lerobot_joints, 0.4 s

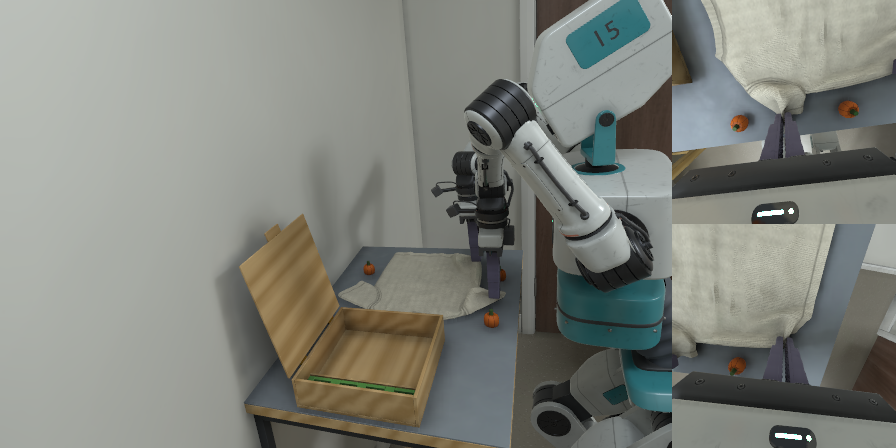R joints 134 36 -126 123 -60 68 66, 342 -148 25, -5 0 -100, 6 -100 -1, 5. L joints 149 12 -124 130 -43 50 84, 267 56 35, 0 0 -100, 5 -100 0, 5. Torso joints 195. Base. Camera 120 1075 609, 43 -83 -34, -90 -41 -14
{"right_j1.pos": 133.7, "right_j2.pos": 35.7, "right_j3.pos": -125.6, "right_j4.pos": 123.4, "right_j5.pos": -60.0, "right_j6.pos": 68.0, "right_j7.pos": 66.5, "right_grip.pos": 4, "left_j1.pos": 148.9, "left_j2.pos": 12.1, "left_j3.pos": -124.3, "left_j4.pos": 129.7, "left_j5.pos": -43.4, "left_j6.pos": 49.8, "left_j7.pos": 84.1, "left_grip.pos": 4, "t1.pos": 194.7, "forward.pos": 0.0, "left.pos": 0.0, "turn_left.pos": 0.0}

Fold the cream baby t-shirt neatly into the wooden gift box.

{"right_j1.pos": 132.1, "right_j2.pos": 34.9, "right_j3.pos": -124.3, "right_j4.pos": 117.8, "right_j5.pos": -55.6, "right_j6.pos": 72.4, "right_j7.pos": 61.8, "right_grip.pos": 5, "left_j1.pos": 148.1, "left_j2.pos": 15.1, "left_j3.pos": -123.3, "left_j4.pos": 125.0, "left_j5.pos": -41.0, "left_j6.pos": 56.3, "left_j7.pos": 79.4, "left_grip.pos": 5, "t1.pos": 194.8, "forward.pos": -0.1, "left.pos": 0.0, "turn_left.pos": 0.0}
